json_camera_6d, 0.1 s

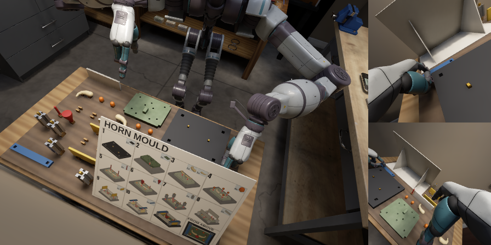R -198 -220 666, -13 55 82, -16 81 -57, 86, tips 21 -14 152, 22 129 153, 9 55 93. L 173 157 735, -19 62 76, 33 -69 65, 0, tips 44 -96 117, 39 -136 150, 8 -50 80. Base. Camera 1494, 13 -55 -82
{"right": {"position": [-0.198, -0.220, 0.666], "rotation": [0.979, 0.205, 0.012, -0.162, 0.808, -0.567], "gripper": 0.086, "thumb": [0.021, -0.014, 0.152], "index": [0.022, 0.129, 0.153], "middle": [0.009, 0.055, 0.093]}, "left": {"position": [0.173, 0.157, 0.735], "rotation": [-0.926, -0.370, 0.076, 0.328, -0.690, 0.645], "gripper": 0.000, "thumb": [0.044, -0.096, 0.117], "index": [0.039, -0.136, 0.150], "middle": [0.008, -0.050, 0.080]}, "base": [0.000, 0.000, 0.000]}

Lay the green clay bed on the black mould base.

{"right": {"position": [-0.197, -0.219, 0.666], "rotation": [0.979, 0.205, 0.013, -0.162, 0.808, -0.566], "gripper": 0.086, "thumb": [0.021, -0.014, 0.152], "index": [0.022, 0.129, 0.153], "middle": [0.009, 0.055, 0.093]}, "left": {"position": [0.200, 0.169, 0.735], "rotation": [-0.929, -0.362, 0.075, 0.325, -0.704, 0.632], "gripper": 0.000, "thumb": [0.044, -0.095, 0.117], "index": [0.038, -0.132, 0.151], "middle": [0.008, -0.050, 0.080]}, "base": [0.000, 0.000, 0.000]}
